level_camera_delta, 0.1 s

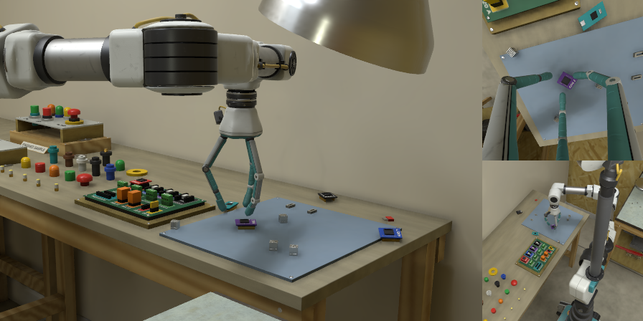R 2 372 1242, 0 100 0, 100 0 7, 51, tips 0 -32 199, 28 16 199, -28 16 200. Base. Camera 418, 0 22 98, 100 -2 0

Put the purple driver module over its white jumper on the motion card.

R501501499500500500499t500500500i501500500m500501500 B500500500
